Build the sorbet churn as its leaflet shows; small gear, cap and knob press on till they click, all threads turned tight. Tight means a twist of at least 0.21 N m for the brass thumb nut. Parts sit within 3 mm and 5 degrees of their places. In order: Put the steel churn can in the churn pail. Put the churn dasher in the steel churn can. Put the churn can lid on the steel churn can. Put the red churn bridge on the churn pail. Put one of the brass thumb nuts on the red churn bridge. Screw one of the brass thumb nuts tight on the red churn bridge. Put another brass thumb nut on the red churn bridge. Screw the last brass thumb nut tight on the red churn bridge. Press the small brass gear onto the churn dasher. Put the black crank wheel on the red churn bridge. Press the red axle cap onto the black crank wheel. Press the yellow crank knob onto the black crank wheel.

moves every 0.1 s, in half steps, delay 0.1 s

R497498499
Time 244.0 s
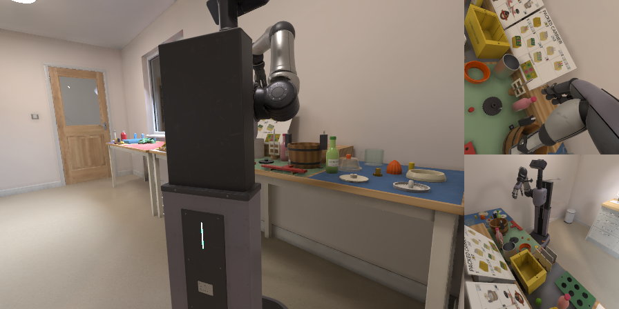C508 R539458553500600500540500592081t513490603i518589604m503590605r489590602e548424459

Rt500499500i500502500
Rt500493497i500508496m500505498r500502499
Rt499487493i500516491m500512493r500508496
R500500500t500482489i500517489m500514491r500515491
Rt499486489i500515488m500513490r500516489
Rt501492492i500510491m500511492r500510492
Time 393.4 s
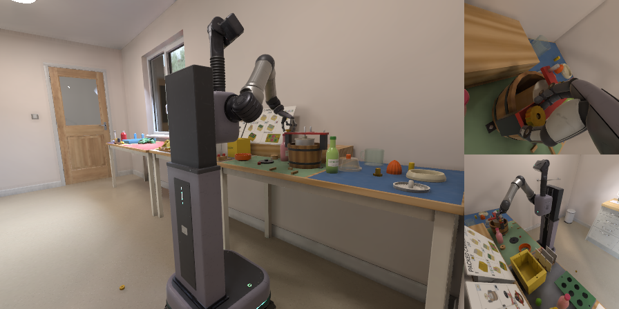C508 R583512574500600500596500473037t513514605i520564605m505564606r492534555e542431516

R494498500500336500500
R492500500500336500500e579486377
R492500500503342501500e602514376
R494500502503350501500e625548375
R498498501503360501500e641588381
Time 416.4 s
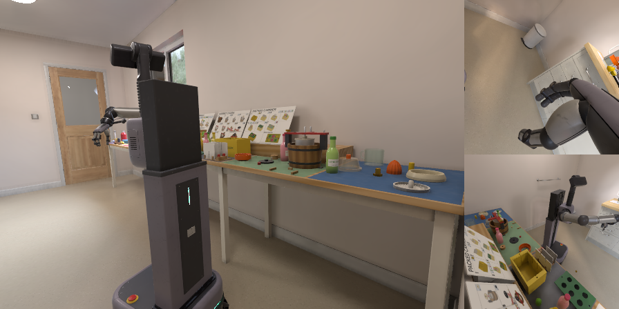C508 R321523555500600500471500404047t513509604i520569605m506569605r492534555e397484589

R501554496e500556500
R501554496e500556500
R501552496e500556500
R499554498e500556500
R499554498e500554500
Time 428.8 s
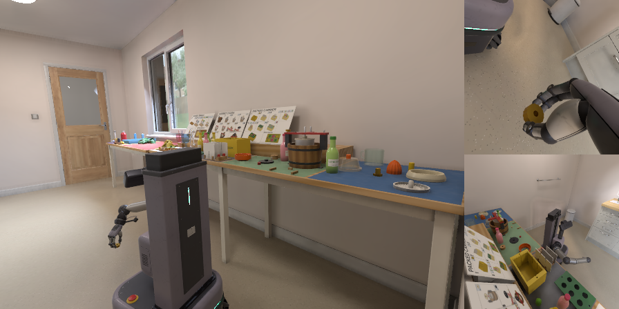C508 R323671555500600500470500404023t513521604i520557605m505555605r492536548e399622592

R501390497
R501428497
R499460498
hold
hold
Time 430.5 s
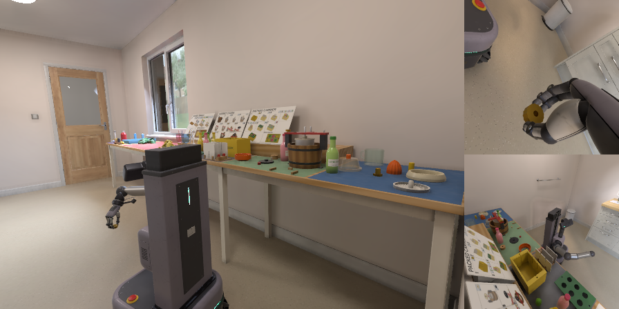C508 R323641555500600500471500404023t513521604i520557605m505555605r492536547e399603590

R499428498e499436498
R499430498e499436498
R499438498e500440500
R499438498e500440500
R500438500e500440500
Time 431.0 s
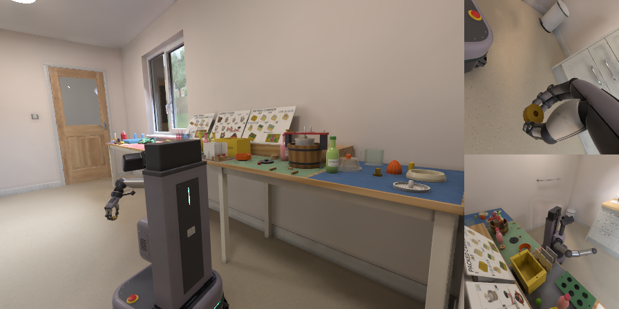C508 R323628555500600500471500404023t513521604i520557605m505555605r492536547e399592589

R500438500e500440500
R500438500e500440500
R499442498e500440500
R499440498e500440500
R501440497e500440500
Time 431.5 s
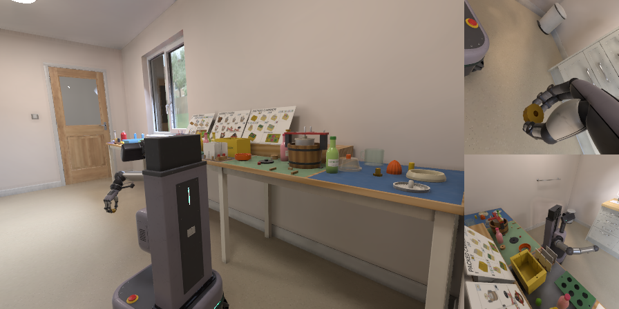C508 R323617555500600500470500404023t513521604i520557605m505555605r492536547e399580589

R501440497e500442500
R501440497e500442500
R499442498e500442500
R499438498e500440500
R500438500e500440500
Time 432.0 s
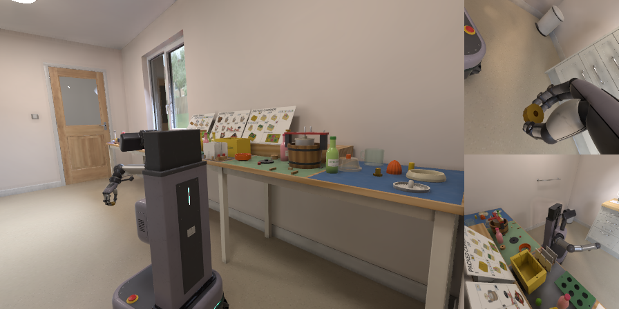C508 R323606555500600500471500404023t513521604i520557605m505555605r492536547e399569589

R500438500e500440500
R500438500e500440500
R499438498e500440500
R501440497e500440500
R501442497e500442500
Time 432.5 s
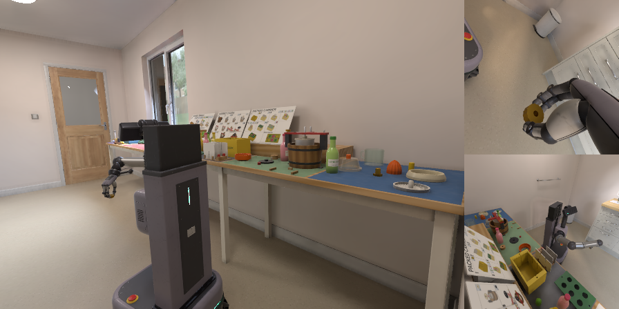C508 R323596555500600500471500404023t513521604i520557605m505555605r492536547e399560589

R501442497e500444500
R499442498e500444500
R499440498e500442500
R499438498e500440500
R499438498e500440500
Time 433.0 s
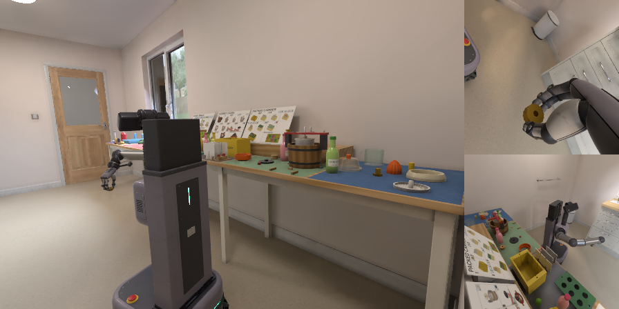C508 R323585555500600500471500404023t513521604i520557605m505555605r492536547e399549590

R499438498e500440500
R499438498e500440500
R501436497e500438500
R501436497e500438500
R501438497e500438500
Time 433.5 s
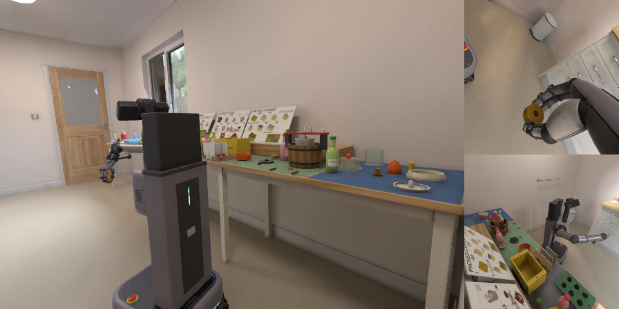C508 R323573555500600500471500404023t513521604i520557605m505555605r492536547e399538589

R500440500t502516495e500440500
R500440500e500440500
R499440498e500440500
R501438497e500440500
R501442497e500442500
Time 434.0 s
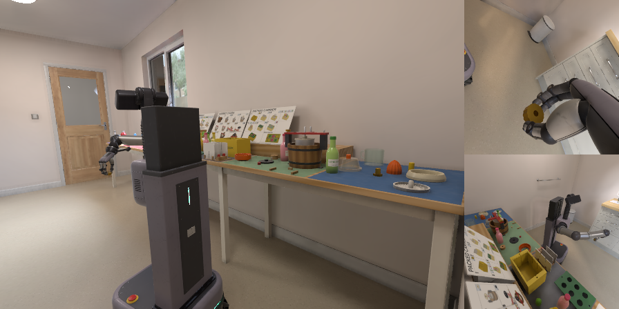C508 R323561555500600500471500404023t513521604i520557605m505555605r492536547e399524590

R501448497e500446500
R499456498e501450502
R499464498e499460503
R499472498e499470503
hold
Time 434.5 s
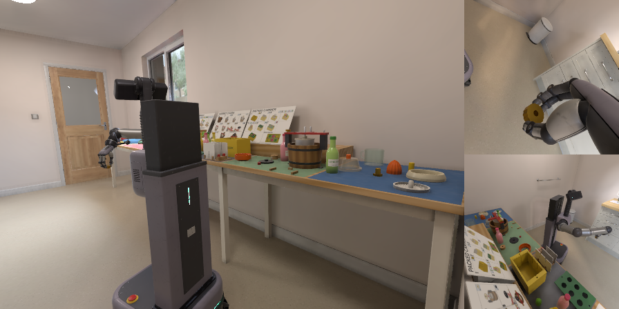C508 R323552555500600500470500404023t513521604i520557605m505555605r492536547e399515590

hold
hold
hold
hold
R501492497
R501484497e500486500
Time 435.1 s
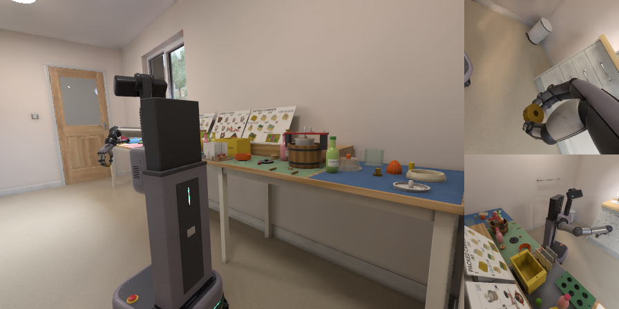C508 R323551555500600500471500404023t513521604i520557605m505555605r492536547e399514590

R501472497e500474500
R499460498e500460500
R499448498e499448498
R499436498e499442498
R501428497e499436496
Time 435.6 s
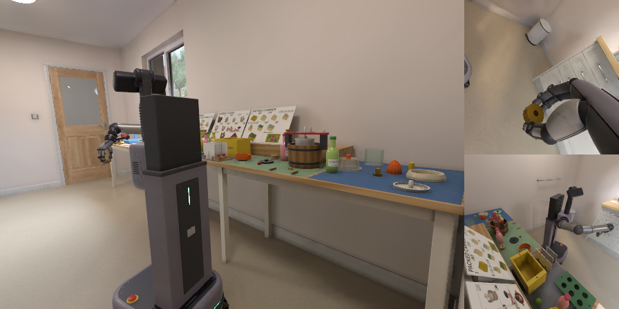C508 R323544555500600500470500404023t513521604i520557605m505555605r492536547e399507590

R501430497e499438498
R501434497e499440498
R499440498e500444500
R499440498e500444500
R499442498e498444501
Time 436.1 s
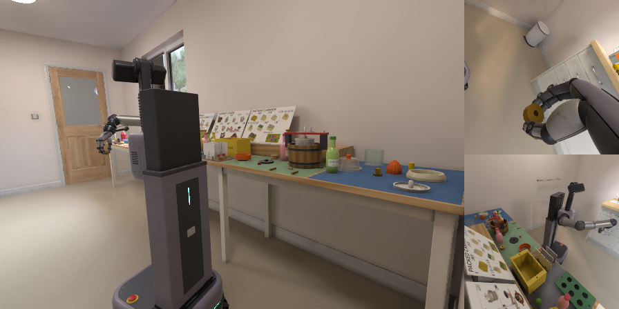C508 R323531555500600500471500404023t513521604i520557605m505555605r492536547e399496589

R499440498e500442500
R501442497e500442500
R501444497e500442500
R501442497e500442500
R499442498e500442500
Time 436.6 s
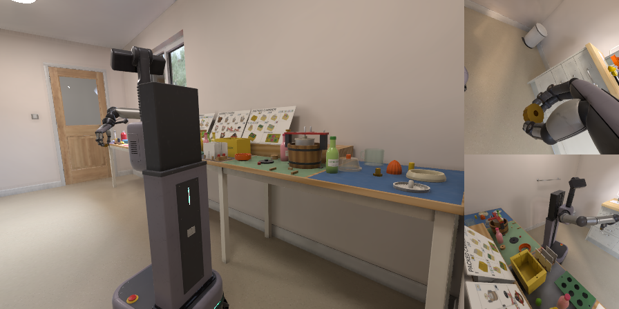C508 R323521555500600500471500404023t513521604i520557605m505555605r492536547e399485590

R499440498t500516496i498491498e500442500
R499442496e498442501
R501436496e500440500
R501438496e500440500
R501438497e500440500
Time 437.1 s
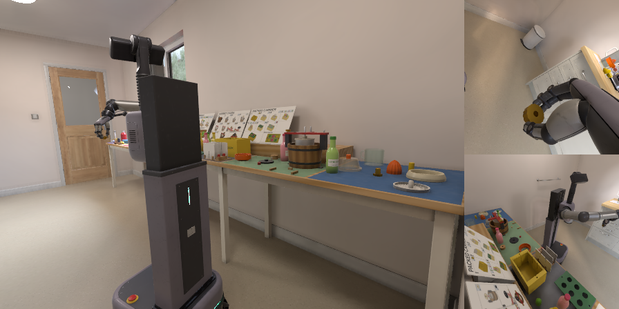C508 R323509555500600500471500404023t512521604i519557605m505555605r492536547e399474590

R501438497e500440500
R499440498e500440500
R499446498e500442500
R499456498e501450502
R501470497e501464502
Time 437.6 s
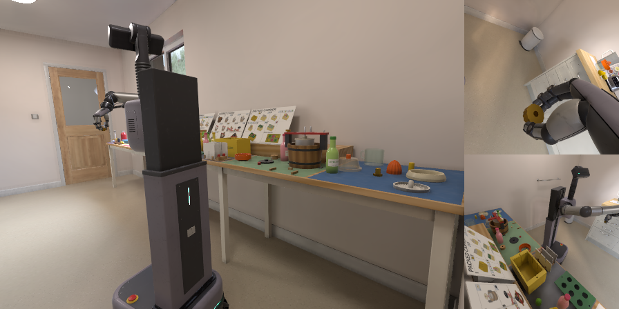C508 R323499555500600500470500404023t512521604i519557605m505555605r492536547e399463590

hold
R501492497
hold
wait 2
B500499498
B499498492
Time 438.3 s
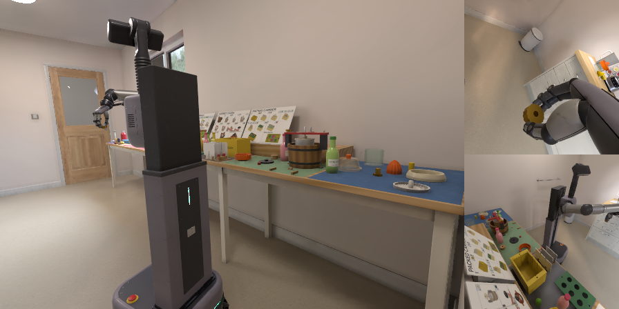C508 R323497555500600500470500404023t512521604i519557605m505555605r492536547e400460590

B499496486
B499493479
Rt503516495 B498491473
B497489467
B497488461
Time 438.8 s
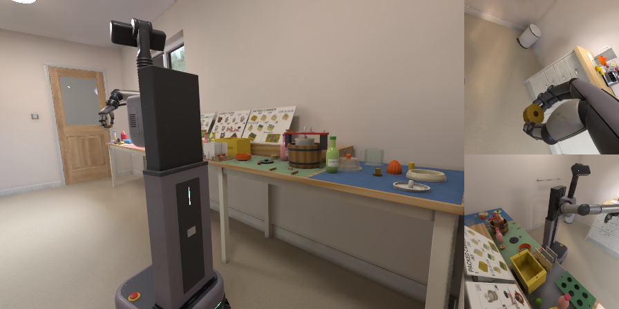C508 R330497564500600500464500407023t512521604i519557605m505555605r492536547e411460594

B497486455
B496484449
B495482444
B495481439
B494479435
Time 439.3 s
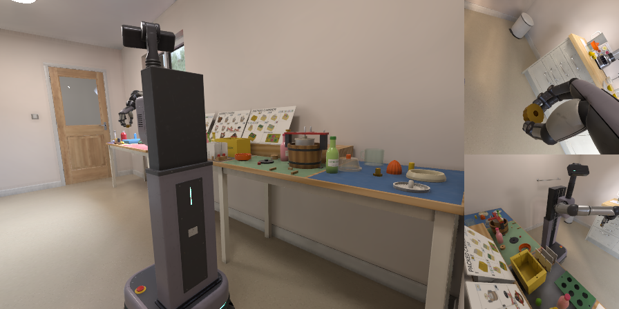C508 R351497584500600500448500414023t513521604i519557605m505555605r492536547e437460599

Rt500516496 B494478430
B494477426
B493476423
B493475420
B492474417
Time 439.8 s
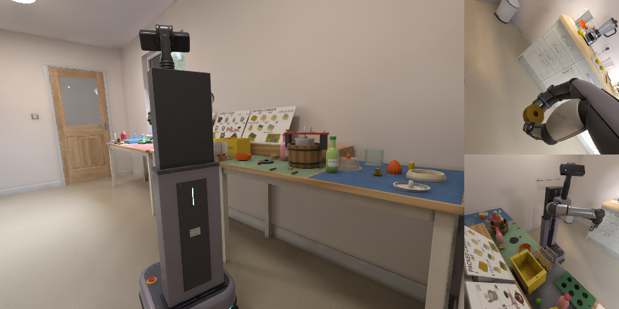C508 R383497604500600500430500429023t512521604i519557605m505555605r492536547e467460600

B492473414
B492472412
B492472410
B492472410
B491472409
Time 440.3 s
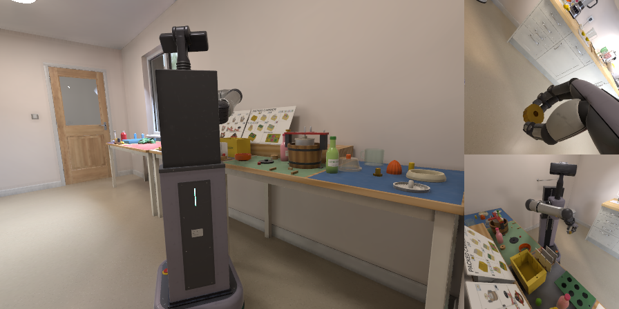C508 R437497619500600500410500456023t512521604i519557605m505555605r492536547e519460585

B491472409
B491472409
B492472410
B492472412
B493473414
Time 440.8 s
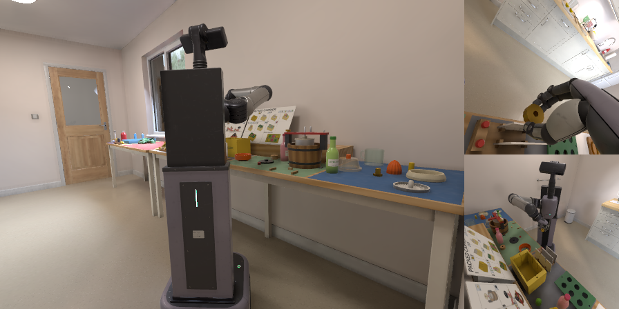C508 R491497615500600500401500487023t512521604i519557605m505555605r492536547e557460557

B493474416
B493475418
B492475421
B493476424
B494477428
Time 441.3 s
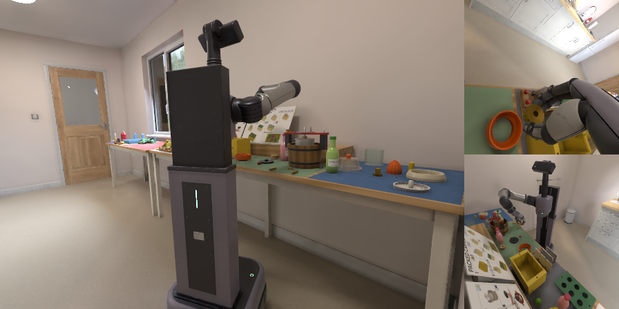C508 R532497600500600500401500514023t512521604i519557605m505555605r492536547e578460530

B495479432
B495480437
B495482442
B495483447
B496485453
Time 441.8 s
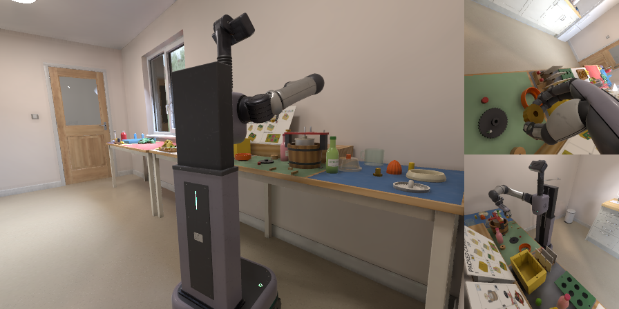C508 R564497577500600500407500537023t512521604i519557605m505555605r492536547e592460499

B497487458
B497489464
Rt503516496 B497491470
B498492477
B499494483
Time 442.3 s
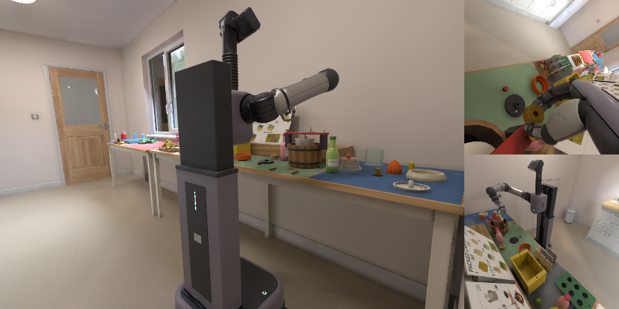C508 R580497560500600500413500550023t512521604i519557605m505555605r492536547e597460478

B500496489
hold
hold
hold
Rt500517495i500492497m500493498
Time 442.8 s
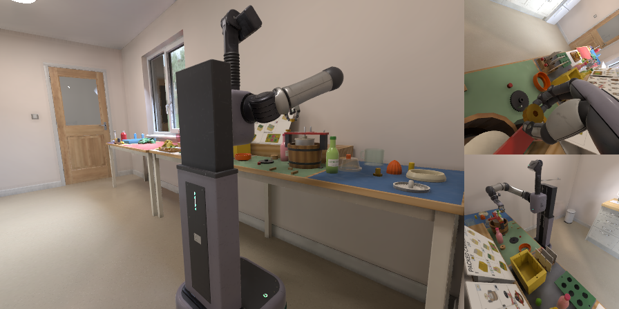C508 R584497556500600500415500553023t513520604i519557605m505555605r492536547e598460473

hold
hold
hold
R508482493500496500500
R526468483498488501500
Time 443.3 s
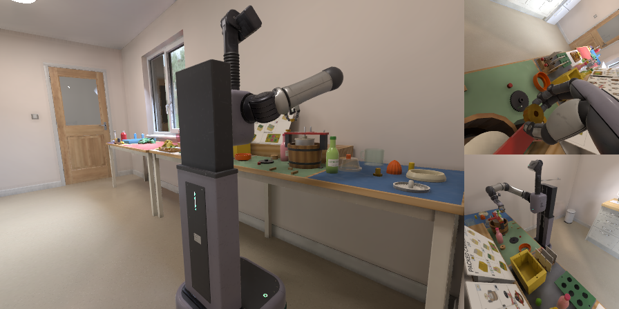C508 R584497556500600500415500552023t512521604i521556605m506556606r492536547e598460473

R558474463497474503500
R590492445493462504500t502516496m499492497
R612512429491452505500
R627522423489448505500
R626524421489446505500
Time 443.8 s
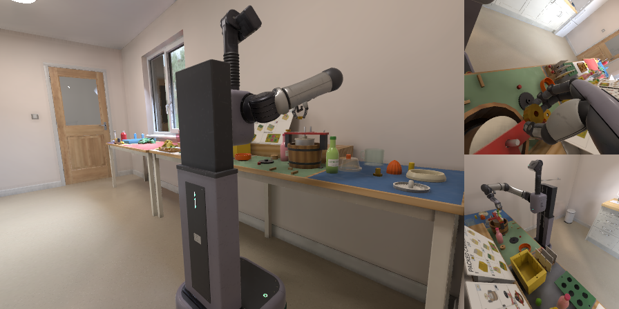C508 R598495547499600497406500535023t512521604i521556605m505556605r492536547e598462475

R619526425489448504500
R594532439492458502500e493516550
R565534454494470502500e492504540
R538526474496482499500
R519514486497490499500
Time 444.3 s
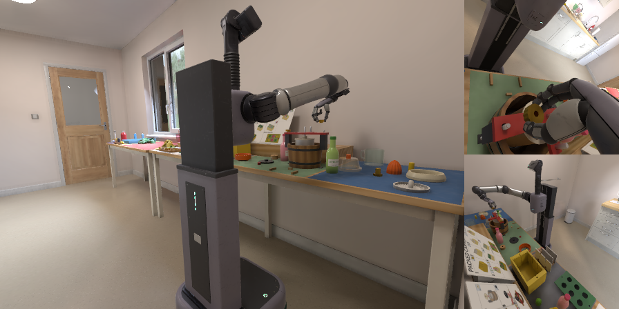C508 R616500536497600492400498508023t512521604i521556605m505555605r492536547e598466482

hold
hold
hold
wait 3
R496496499
R494496500t503516496i498492498
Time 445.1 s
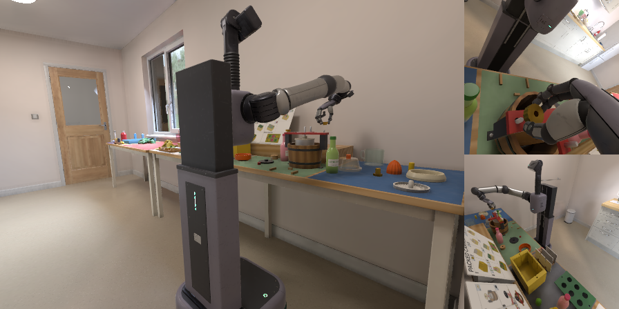C508 R619502534498600490400498504023t512521604i521556605m505555605r492536547e597465484

hold
hold
Rt501511497i499494499m500495498r500501499
hold
hold
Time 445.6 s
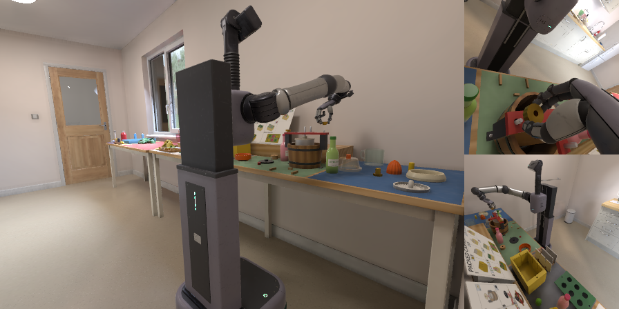C508 R619502534498600490400498504023t514521604i520557605m505555605r492537547e597465484

R498514501t500511497
R498528501502500499500
R498538501
R497538499
R496534499
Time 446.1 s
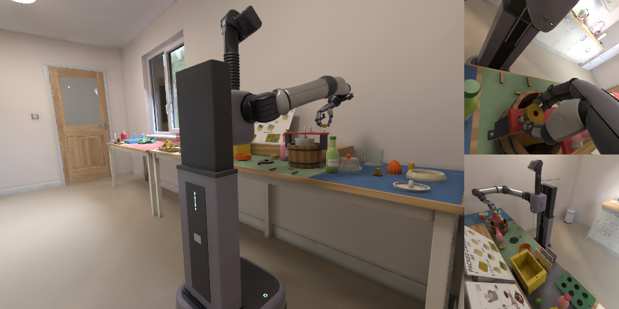C508 R619506534498600491400498504023t514520604i520557605m505555605r492537546e598466483

R496530501502500499500
R496520501
hold
Rt499512497
Rt499513497i499493498m500494498
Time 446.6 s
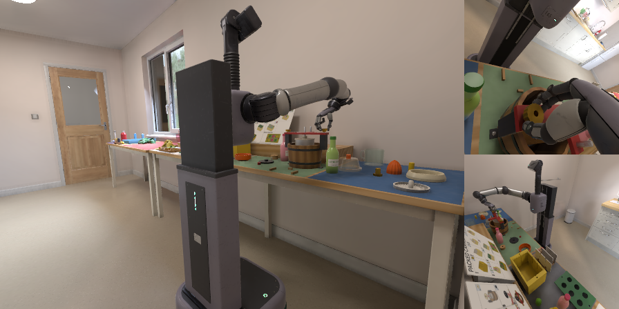C508 R619511534498600492400498504023t514520604i520557605m505555605r492537546e599468482

hold
Rt500514497
R498500501501508497500t500516496i499492498m500493497
R499500498509546495500
R499500496516590491500
R499500496514626491500
R499498498511646495500
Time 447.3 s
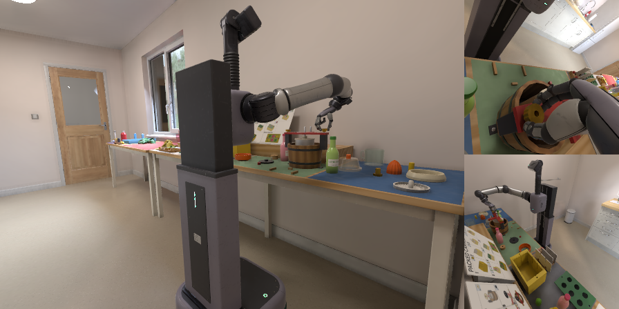C508 R619511534501600497407502537023t512521604i520557605m505556605r492537546e600466468

R500500500506654498500e488490349
R498500501504656501500
R498500501504656501500
R498500501504652501500
R499500503504646501500e455430449
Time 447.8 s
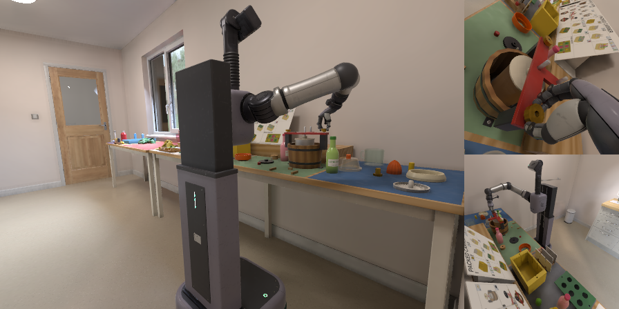C508 R619511533501600498472502596023t511521604i520557605m505556605r492537546e598463447

R497500503504638501500e436382497
R497500503504634499500e412342548
R498498501504630499500t504516495m500492497
R499498498501632497500
R501498496501640497500t507517495
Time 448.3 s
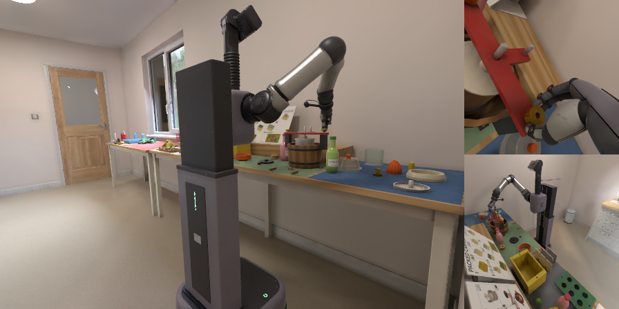C508 R619511534499600499564501577023t509520604i520555605m506556605r492537546e582436452

R499498498501648497500
R499498498501654497500e407452659
R498498501501656496500
R498500501499656496500e461514636
R497500503497656499500
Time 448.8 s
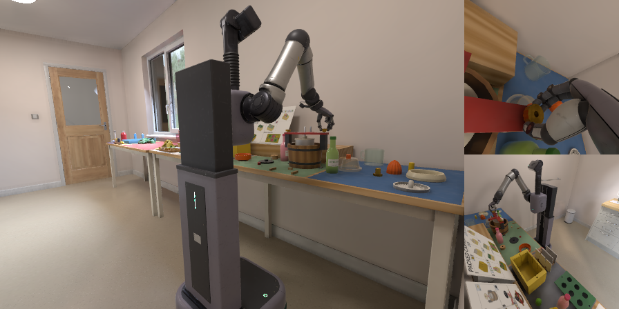C508 R619511533499600501600501499023t513520604i520556605m506555605r492537546e566425475

R497500503497656499500
R495500504498656501500e514562605
R495500504498656501500
R495500504498646501500m499494498
R495500504499606503500
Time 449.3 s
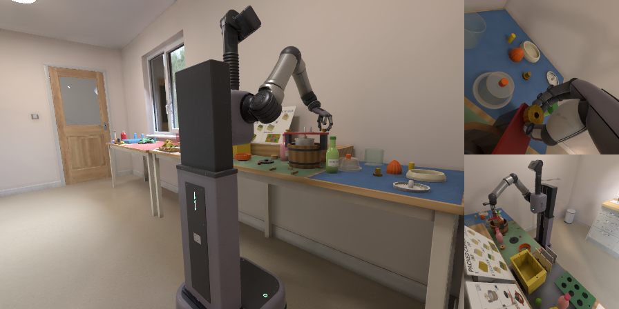C508 R619511533501600501543500410023t512519604i520555605m505554605r492537546e566436499

R495500504499562503500
hold
hold
hold
hold
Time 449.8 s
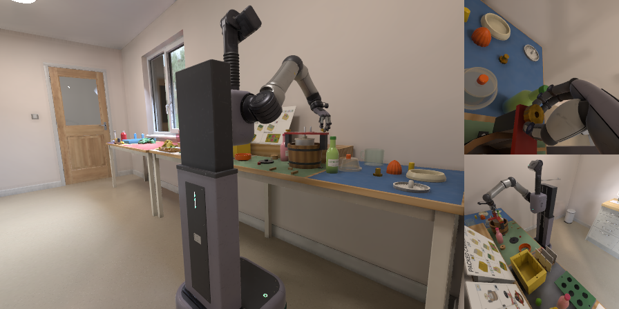C508 R619511533500600500517500402023t513520604i520556605m505555605r492537546e569440503

R499500503500500500500t502510498i499496499m500496499
Rt500503500i500499500m500499500
Rt500499500i500501500m500501500
Rt500498500i500502500m500502500
Rt500497500i500503500m500503500
Rt500496500i500504500m500505500
Ri500505500m500507499r500499504
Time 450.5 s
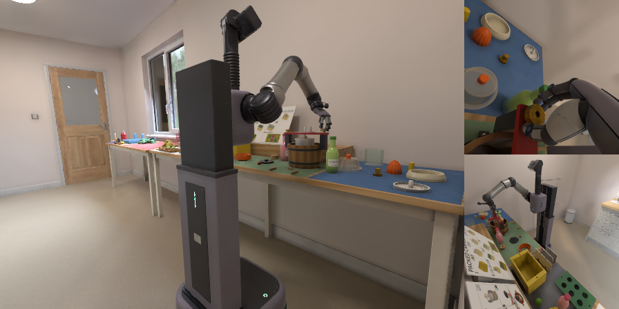C508 R619511533500600500517500402029t512517604i520560605m505559606r492537546e569440503

Rr500497505
Rm500503500r500499505
Rr500499504
R497498499500490500500r500499504
R497498499500450500500e487472477
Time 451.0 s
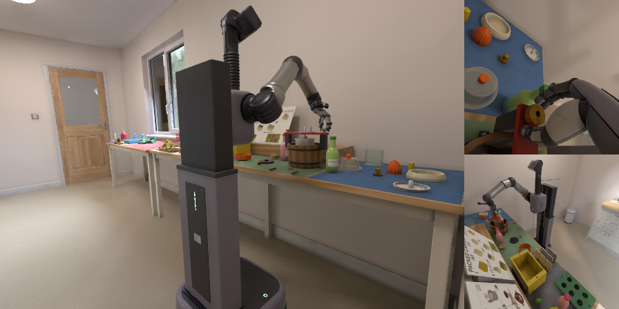C508 R619511534500600500517500402037t512515604i520564605m505565605r492535553e569441503

R497498499500406500500
R497496499500370500500r500500501e467432435
R498496501500354500500
R496496501500346500500e480436403
R496498501500344500500
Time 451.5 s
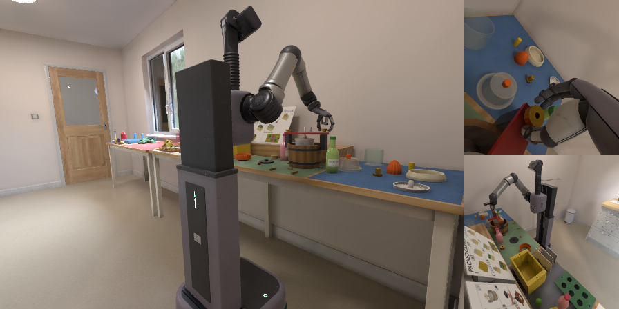C508 R619511533500600500574500432037t512515604i520564605m505565605r492534555e565432496

R494498502500344500500e511460379
R494498502502344499500
R495500504502344499500e556502357
R495500504502346499500
R495500504502354499500
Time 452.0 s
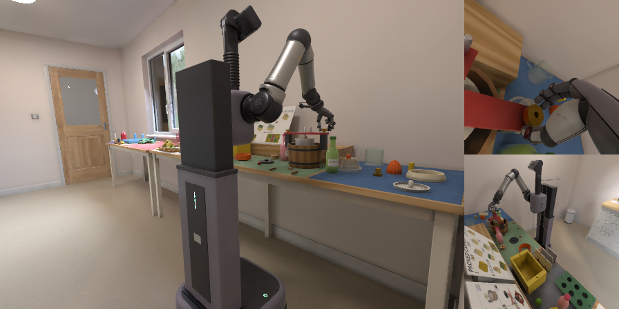C508 R619511533499600500596501528037t512515604i520564605m505565605r492534556e567425474

R497498503502362499500e614608343
R499498503501370497500e617642359
R502498499501374497500
R503498497501374497500
R503496497502368499500
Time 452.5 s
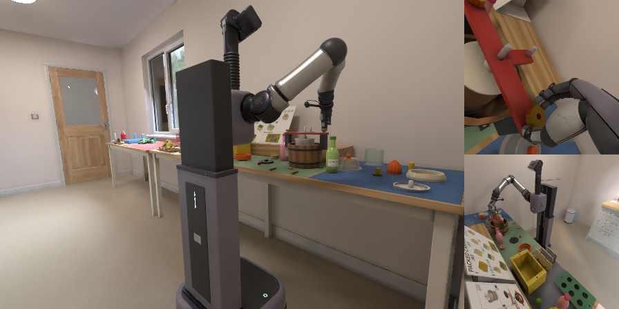C508 R618512534500600499539501592037t512515604i520564605m505565605r492534556e587443446

R501496497502360499500
R499498498503350501500
R498498501504346501500
R497498503505342503500
R495496504505342503500t500503500i500497500m501496500
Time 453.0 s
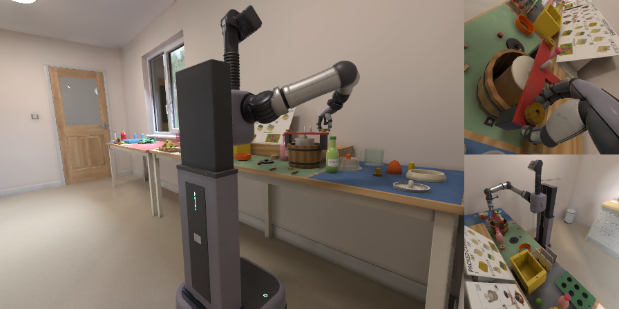C508 R619511533501600498441502581037t512515604i520564605m505565605r492534556e599462453

R493498504503342503500t501504500i500498500m500498500
R492498502503350501500t500503500i500497500m500497500
R494498502501388502500t500504500i500496500m500495500
R494498502500432500500i500496500
Rt500503500i500496500m500495500
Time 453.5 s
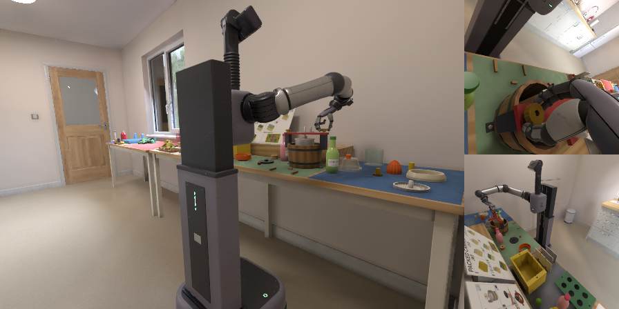C508 R619511534500600501400500508027t513519604i520559605m505558605r492534556e599465475

R497498499t500498500i500495500m500495500
R497498499i500501500m500495500
Rt500506499i500498499m500498499
Rt501513497i499495498m500495497r500500498
R499498498500508500500t501515497i499493499m500494497
